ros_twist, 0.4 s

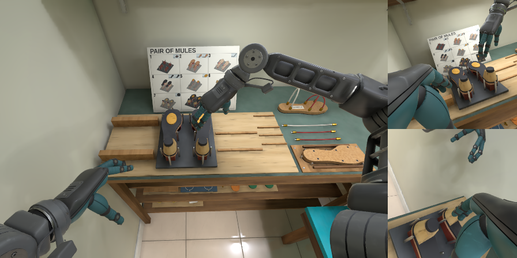R 450 -393 1087, 17 -8 -98, 26 96 -3, 96, tips 15 -12 123, 24 105 124, 7 107 125, -10 40 66. L 437 -51 1107, -14 -39 -91, -70 69 -18, 96, tips 15 12 123, 21 -106 124, 4 -106 125, -13 -107 122. Head -46 50. Camera 213 -56 1522, 44 -46 -77, -72 -69 0

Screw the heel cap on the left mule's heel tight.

right_twist: {linear: {x: 0.013, y: -0.079, z: 0.054}, angular: {x: -0.12, y: -0.31, z: -0.88}}
right_gripper: {position: 0.096}
right_thumb: {thumb_x: 0.000, thumb_y: 0.000, thumb_z: 0.000}
right_index: {index_x: 0.000, index_y: 0.000, index_z: 0.000}
right_middle: {middle_x: 0.000, middle_y: 0.000, middle_z: 0.000}
right_ring: {ring_x: 0.000, ring_y: 0.000, ring_z: 0.000}
left_twist: {linear: {x: 0.000, y: 0.000, z: 0.000}, angular: {x: 0.00, y: 0.00, z: 0.00}}
left_gripper: {position: 0.096}
left_thumb: {thumb_x: 0.000, thumb_y: 0.000, thumb_z: 0.000}
left_index: {index_x: 0.000, index_y: 0.000, index_z: 0.000}
left_middle: {middle_x: 0.000, middle_y: 0.000, middle_z: 0.000}
left_ring: {ring_x: 0.000, ring_y: 0.000, ring_z: 0.000}
head: {pan: 0.00, tilt: 0.00}
